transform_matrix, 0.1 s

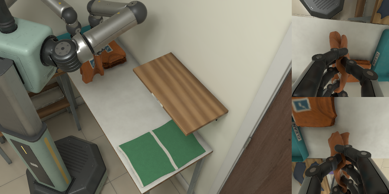R 454 -137 990, 3 11 -99, -61 -79 -11, 1, tips 0 -5 144, 23 -3 144, 0 14 148, -23 2 145. L 376 -78 987, 10 4 -99, 60 80 9, 4, tips 0 9 144, 23 6 143, 0 -13 147, -23 -2 146. Base. Camera -623 -837 2130, 59 21 -78, 35 -94 1
right matrix: 0.794 -0.607 0.030 0.454 -0.606 -0.787 0.115 -0.137 -0.046 -0.109 -0.993 0.990; gripper: 0.001; thumb: 0.000 -0.005 0.144; index: 0.023 -0.003 0.144; middle: 0.000 0.014 0.148; ring: -0.023 0.002 0.145
left matrix: -0.796 0.596 0.101 0.376 0.602 0.797 0.042 -0.078 -0.056 0.095 -0.994 0.987; gripper: 0.004; thumb: 0.000 0.009 0.144; index: 0.023 0.006 0.143; middle: 0.000 -0.013 0.147; ring: -0.023 -0.002 0.146
base: 0.000 0.000 0.000

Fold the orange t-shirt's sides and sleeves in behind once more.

right matrix: 0.795 -0.605 0.047 0.454 -0.605 -0.784 0.141 -0.139 -0.048 -0.140 -0.989 0.977; gripper: 0.000; thumb: 0.000 0.005 0.138; middle: 0.000 0.003 0.144; ring: -0.023 -0.001 0.144
left matrix: -0.796 0.593 0.123 0.375 0.603 0.795 0.069 -0.079 -0.057 0.129 -0.990 0.973; gripper: 0.000; thumb: 0.000 0.000 0.140; index: 0.023 0.007 0.143; middle: 0.000 -0.004 0.144; ring: -0.023 0.002 0.144
